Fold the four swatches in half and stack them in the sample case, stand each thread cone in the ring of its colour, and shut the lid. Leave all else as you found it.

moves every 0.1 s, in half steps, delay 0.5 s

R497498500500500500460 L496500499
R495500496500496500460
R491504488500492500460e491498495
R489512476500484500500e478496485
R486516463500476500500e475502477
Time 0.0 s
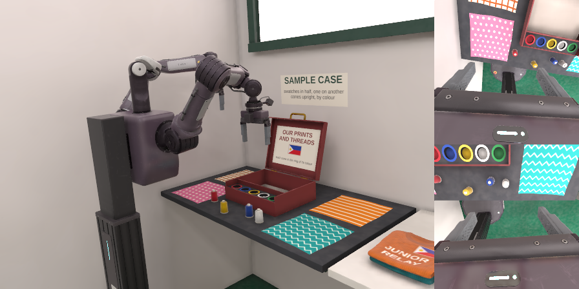C512 R532575606500600500567500426110e494502540 L492550705500600500567500426110e420495676

R485518458501472498463
R483522454500472497500
R483524454498470499500
R482522455500470500500
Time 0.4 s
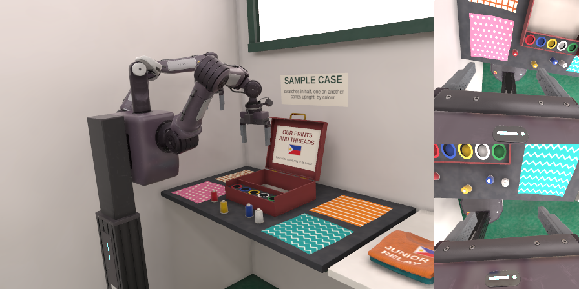C512 R532576604499600500571501429109e493502539 L492550705500600500567500426110e420495676

R482522455500470500500 L496500502
R482522455498470499500
R482522455498470499500
R483522454498470499500
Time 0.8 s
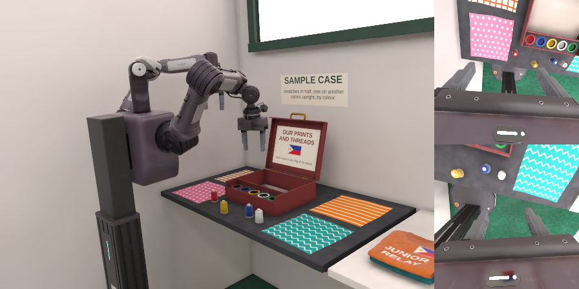C512 R529581595500600500584500446065e488505531 L492550705500600500567500426110e420495676

R482522455500470500500
R482520458500470500500e464506484
R484516465498476499500e469502491
R490512474498484499500
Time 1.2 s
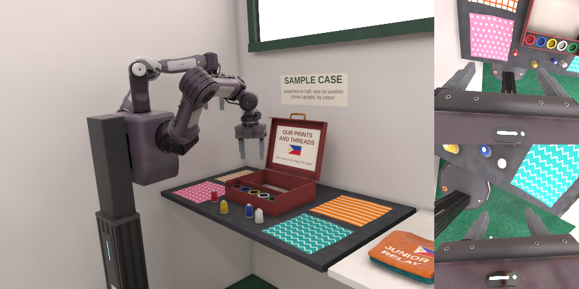C512 R525587584500600501595500470065e481511522 L492550705500600500567500426110e420495676

R494506485500490500500
hold
hold
hold
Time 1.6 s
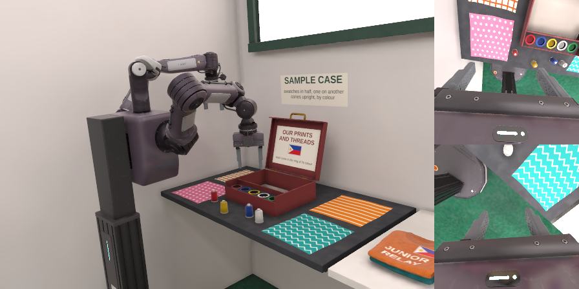C512 R523592575500600501599500489065e474514518 L492550705500600500567500426110e420495676

hold
hold
R496498499
R494496501
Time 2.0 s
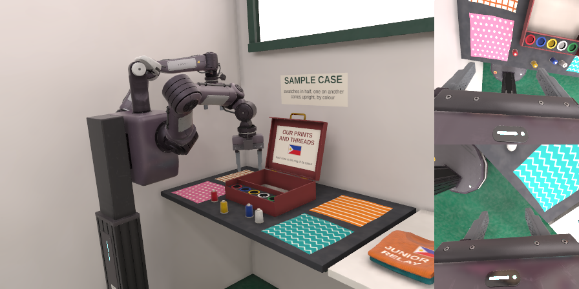C512 R522593573500600501600500496065e471515516 L492550705500600500567500426110e420495676

R494496501
hold
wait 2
B501495499
B503487497
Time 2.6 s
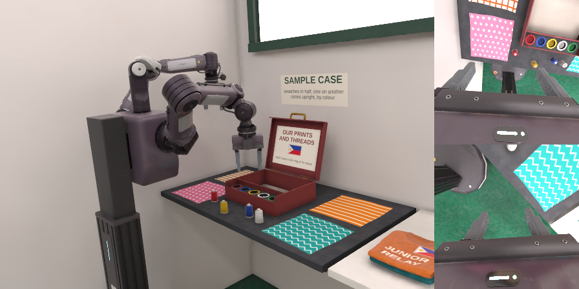C512 R521593573500600501600500496065e471515516 L492550705500600500567500426110e420495676

B506477496
B508469494
B509462493
B510456492
R497500498500500500500 B512451491
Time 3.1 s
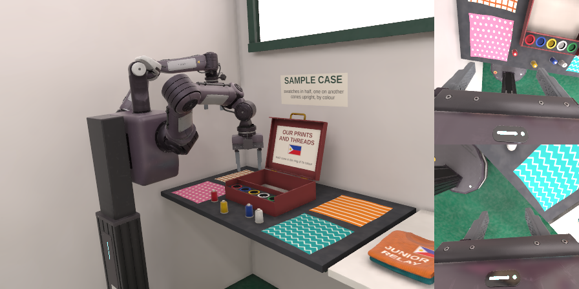C512 R522593572500600500600500495065e471515516 L492550704500600500567500426110e421495676

B513448490
B513446490
B513445490
B513445489
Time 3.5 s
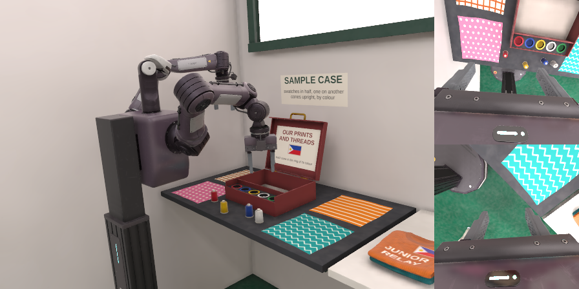C512 R536593559500600501600500493065e484515504 L510550692500600500565500424110e438495665

B512447489
B511450491
R494496501 B511455492
B510461493
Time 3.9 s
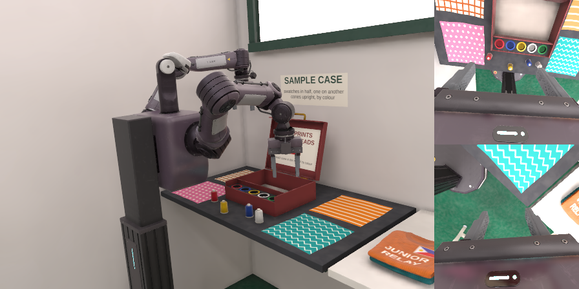C512 R553593544500600500600500490065e497514492 L530550677500600500563500423110e455495654

B508468494
B506475495
B504483496
B502492498
